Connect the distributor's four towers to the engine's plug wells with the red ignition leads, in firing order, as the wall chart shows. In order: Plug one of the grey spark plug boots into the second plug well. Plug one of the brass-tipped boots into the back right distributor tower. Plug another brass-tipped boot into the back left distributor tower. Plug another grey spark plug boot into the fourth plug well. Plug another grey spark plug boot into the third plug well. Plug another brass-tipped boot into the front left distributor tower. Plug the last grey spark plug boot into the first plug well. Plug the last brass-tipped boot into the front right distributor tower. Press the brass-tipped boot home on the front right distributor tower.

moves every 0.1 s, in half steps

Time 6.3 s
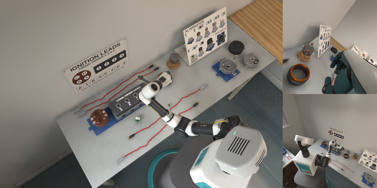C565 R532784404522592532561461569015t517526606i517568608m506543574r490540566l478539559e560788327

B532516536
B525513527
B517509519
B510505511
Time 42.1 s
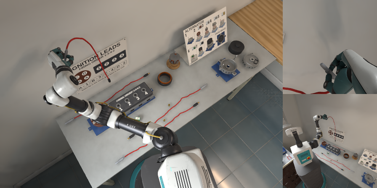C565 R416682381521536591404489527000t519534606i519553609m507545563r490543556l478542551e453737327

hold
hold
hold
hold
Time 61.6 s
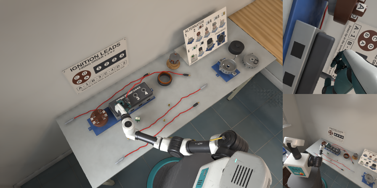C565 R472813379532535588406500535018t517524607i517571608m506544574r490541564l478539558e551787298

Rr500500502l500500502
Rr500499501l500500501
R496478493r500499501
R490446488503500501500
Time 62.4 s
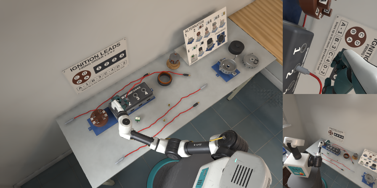C565 R469790377534534588407499536018t517524607i517570608m507544574r490540566l478539559e546784295

R497378495502504499500
R502376499502504499500
R505378497
R509378499502502499500
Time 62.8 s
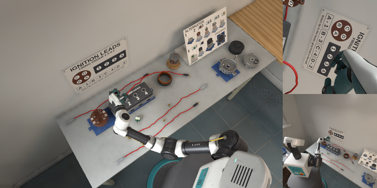C565 R469767377535533588407499538018t517524607i517570608m507544574r490540566l478539559e540778294

R512378500
R513376501502502499500
R514384500
R516392499501500497500
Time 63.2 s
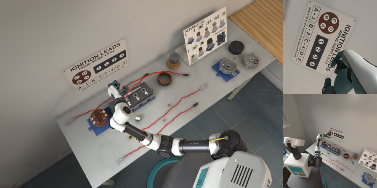C565 R471745378536532587408500538018t517524607i517570608m507544574r490540566l478539559e534770295

R513420499
R508456497
hold
hold
hold
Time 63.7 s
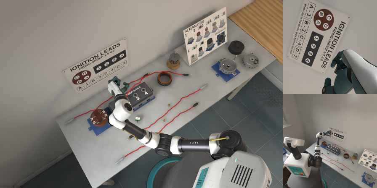C565 R473737378537532587408501538018t517524607i517570608m507544574r490540566l478539559e531766296

B506498499
B517494497
B525491496
B527490496
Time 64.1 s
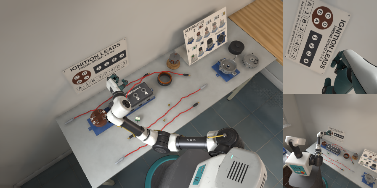C565 R469737383537532587408501539018t517524607i517570608m507544574r490540566l478539559e527766301

B522492497
B512496498
hold
hold
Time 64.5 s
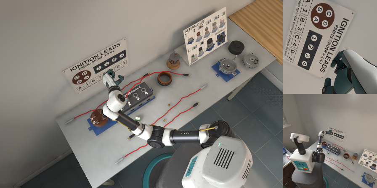C565 R466737389538532587408501540018t517524607i517570608m507544574r490540566l478539559e523766306

hold
hold
hold
hold
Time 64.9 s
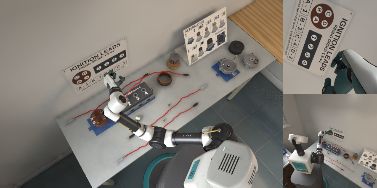C565 R466737388538532587408501540018t517524607i517570608m507544574r490540566l478539559e523766306

hold
hold
hold
hold
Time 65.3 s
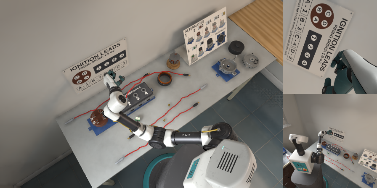C565 R466737388538532587408501540018t517524607i517570608m507544574r490540566l478539559e523766306

R514522515495504503500
R525552536490508506500
R539576554485512510500
R543582558483514511500
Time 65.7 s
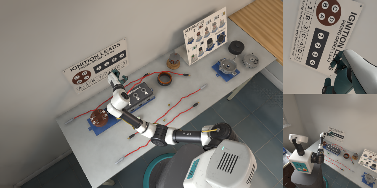C565 R471748395541540582411500545018t517524607i517570608m507544574r490540566l478539559e526770310

R552584557481516512500
R556582555482516513500
R559578553482516513500
R564580552484518512500
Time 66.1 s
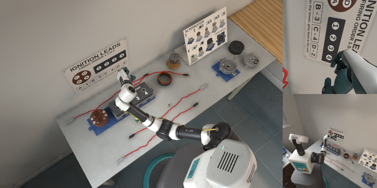C565 R482766406545553572416498554018t517524607i517570608m507544574r490540566l478539559e535776319

R566576553484518512500
R570576551484518512500
R574572550484520512500
R579570547486522511500
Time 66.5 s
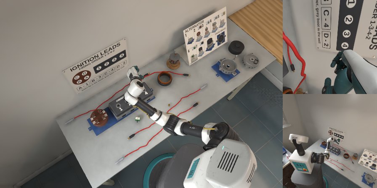C565 R496782416549564559424498565018t517524607i517570608m507544574r490540566l478539559e546782328

R581566546487522513500
R585562545487522513500
R592558544487524513500
R596554543487526513500
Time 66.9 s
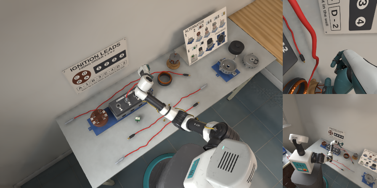C565 R514795425552573545435498576018t517524607i517570608m507544574r490540566l478539559e559785337

R597552541489528512500
R599548541489528512500
R603542539490528511500
R606534537490530511500
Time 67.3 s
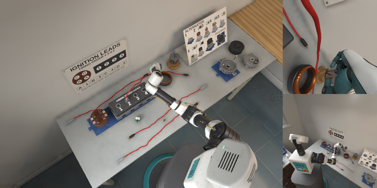C565 R533805433552580529451500587018t517524607i517570608m507544574r490540566l478539559e575786345

R610528535493532511500
R611524534493534511500
R613520533495536510500
R613514533495538510500
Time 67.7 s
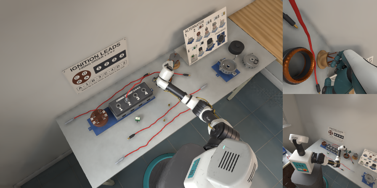C565 R555811439551585513473501596018t517524607i517570608m507544574r490540566l478539559e591782352

R615508532496538509500
R611504529499538510500
R609506526501540509500
R605512524503542508500
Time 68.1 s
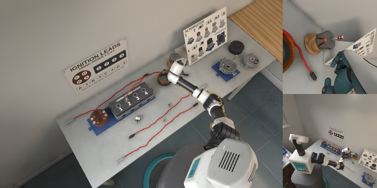C565 R577813445547588499499501600018t517524607i517570608m507544574r490540566l478539559e606774358

R592528518503538505500
R573546511504530502500
R540558500502518499500
R514556491
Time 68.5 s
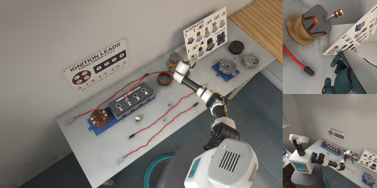C565 R589823447545589492517500598018t517524607i517570608m507544574r490540566l478539559e609772359

R496534490
R497512492499500498500
hold
R501496497500500500500
